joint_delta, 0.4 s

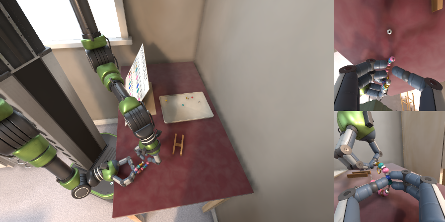R joints 14 2 23 112 -87 -70, 437 -135 49, 96 26 13, 26 -96 -2, 4, tips 0 -11 128, 12 9 131, -12 11 130. L joints -36 7 80 -8 -53 -151, 460 -70 64, -14 -12 -98, 97 -23 -11, 8, tips 0 13 129, 12 -12 131, -12 -12 131. Torso joints 755. Base. Camera 625 -303 732, -20 61 -77, 94 35 2

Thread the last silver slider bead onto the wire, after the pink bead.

R500500500500500500496t500503499i500499499m500492494 L499506496525502455514t500507500i500493500m500492500 B500500500
